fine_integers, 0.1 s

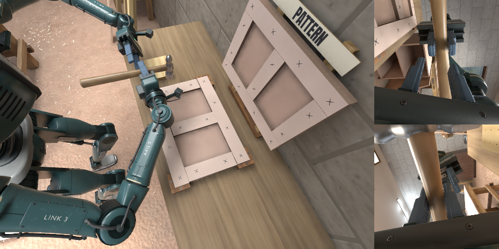R 442 77 161, -6 100 0, 2 0 -100, 23. L 421 113 151, -5 -100 -3, -31 -2 95, 40. Base. Camera 414 -389 646, 19 39 -90, 94 -34 5
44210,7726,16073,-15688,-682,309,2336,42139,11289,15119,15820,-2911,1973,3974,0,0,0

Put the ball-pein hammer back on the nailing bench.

44189,7719,16176,-15694,-738,253,37,41473,10042,15838,15722,-961,165,3974,1,-15,-1
